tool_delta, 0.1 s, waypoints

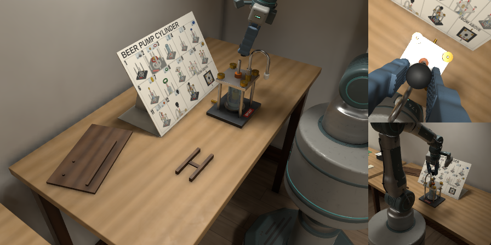R 196 448 947, -23 97 7, 33 1 94, 31. Base. Camera 695, 0 62 78, 100 0 0

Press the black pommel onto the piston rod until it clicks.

R497504501499499500490 B500500500
